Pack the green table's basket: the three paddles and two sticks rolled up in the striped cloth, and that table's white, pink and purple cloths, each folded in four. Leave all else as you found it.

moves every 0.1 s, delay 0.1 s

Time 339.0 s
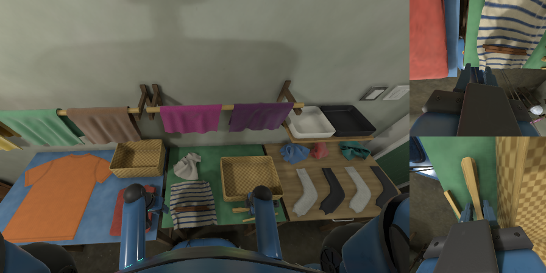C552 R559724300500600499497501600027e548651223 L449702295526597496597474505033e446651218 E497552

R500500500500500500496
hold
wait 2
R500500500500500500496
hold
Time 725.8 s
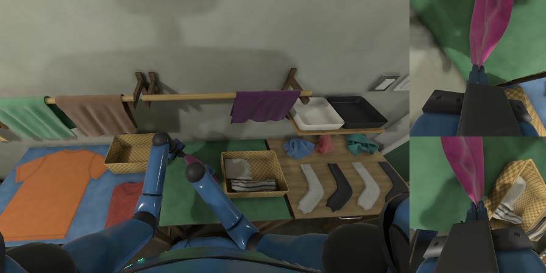C552 R505686326526593527566462565006e541653254 L469686363527593526434537435003e446648270 E497552

R491510491 L492510491
R491510491 L492511491
R492511491 L492511492
R492512492 L492511492
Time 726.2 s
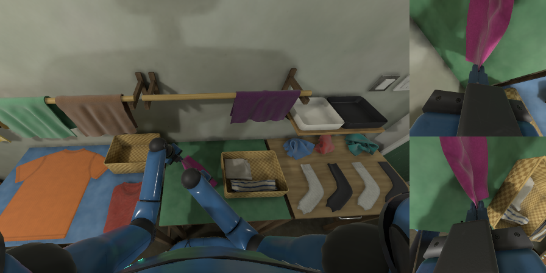C552 R502690323527593527566462565006e542653252 L465690359527593526434537435003e445650265 E497552

R492512492 L492512491
R493512492 L493513492
R493513492 L493513492
R492513492 L492513492
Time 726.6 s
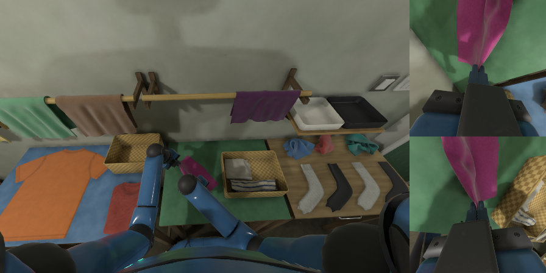C552 R498697319527593527566462565006e542653251 L462697355527593526434537435003e444651261 E497552

R492513492 L492514492
R492515492 L492515491
R492516491 L492515491
R493514492 L492514492
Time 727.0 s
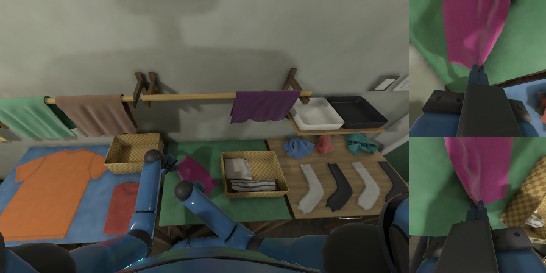C552 R495702316526593527566462565006e541653250 L458702352527593526434537435003e443652257 E497552

R494511493 L494512494
R497506496 L497507497
R499502499
hold
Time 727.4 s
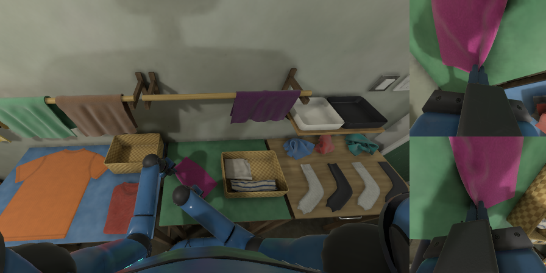C552 R492707313526593527566462565006e541653250 L456707350527593526434538435003e443652254 E497552

hold
hold
hold
hold
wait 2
